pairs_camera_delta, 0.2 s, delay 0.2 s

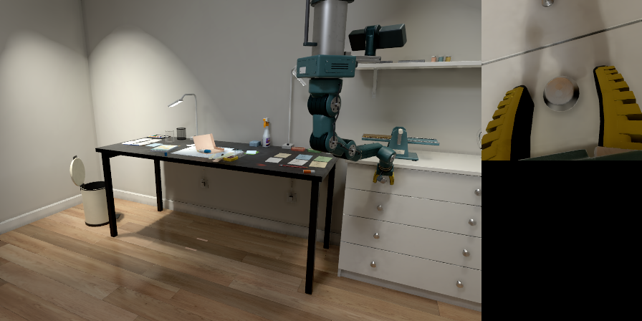R 802 119 1704, 27 63 73, -90 -11 42, 66. Base. Camera 1219, 0 -97 -24

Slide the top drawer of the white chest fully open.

position x=+0 y=+0 z=+1 rotation rx=+0.0 ry=+0.1 rz=-0.4 grip=-45 | base forward=+0 left=+0 turn_left=+0.0
